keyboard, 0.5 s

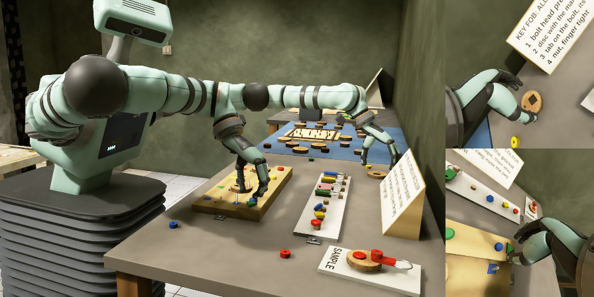R 57 259 732, 0 100 0, 66 0 -75, 30, tips 13 18 104, 20 61 105, 6 61 105. L 434 280 1013, 0 100 0, -84 0 54, 61, tips 12 -3 104, 20 -76 105, 5 -76 105. Base. Camera 1118, 0 23 97, 100 -1 0

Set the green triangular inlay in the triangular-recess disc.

R> d1 f19 x1
